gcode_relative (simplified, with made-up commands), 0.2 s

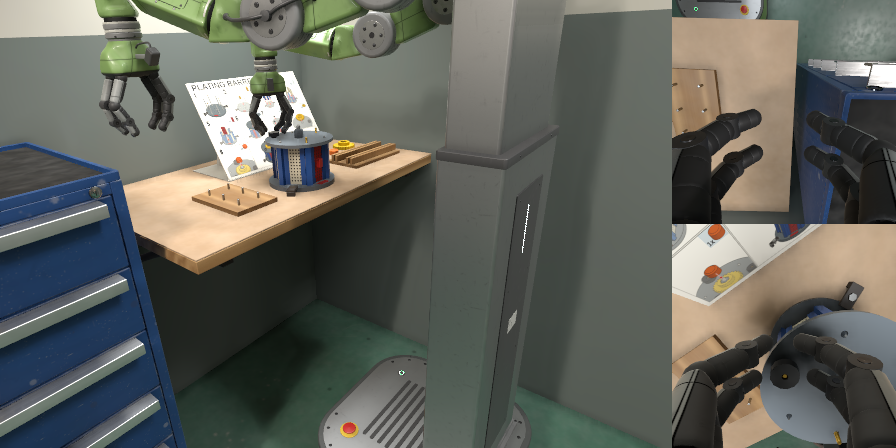R 535 -64 947, 0 0 -100, -54 -84 0, 17, tips 18 -17 146, 18 16 147, -18 29 147, -18 -29 147. L 441 345 1034, 0 0 -100, 1 100 0, 39, tips 18 27 146, 18 -28 146, -18 -28 147, -18 28 147. Base. Camera -373 760 1179, 59 -70 -40, -78 -63 -4

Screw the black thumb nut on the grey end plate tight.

T1 G91 G1 X1.9 Y7.4 Z-0.3 A-0.1 B0.2 C25.0 S16.7
